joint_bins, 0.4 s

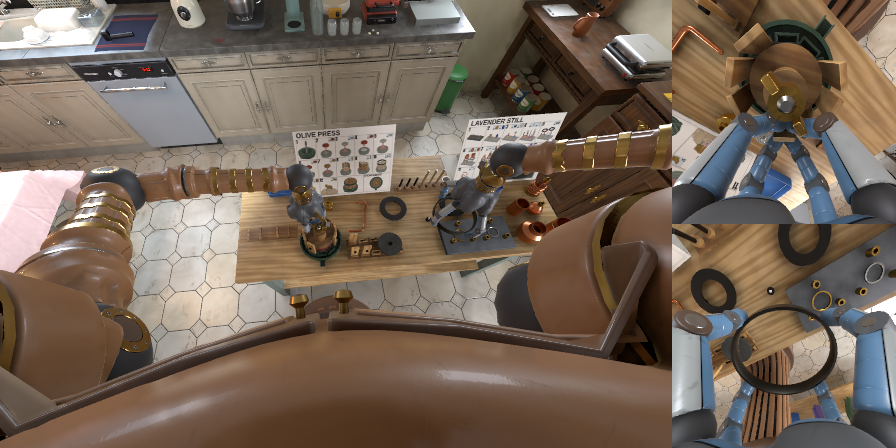R joints 80 105 -131 129 74 -49 -146, 421 -463 1022, 0 0 -100, -96 -27 0, 140, tips 0 -79 179, 79 0 179, 0 80 179, -80 0 179. L joints 37 67 -115 113 58 -78 78, 500 54 918, 0 0 -100, -99 13 0, 10, tips 0 15 177, 12 3 176, -3 -15 177, -15 -3 177. Torso joints 520. Base. Camera 97 -9 1742, 42 -4 -91, -11 -99 0

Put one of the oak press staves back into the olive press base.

128 128 128 128 128 128 128 163 128 128 128 128 128 128 128 128 128 128 128 128 128 128 128 128 128 128 128 31 128 135 129 136 127 129 129 121 129 121 129 129 128 128 128 128
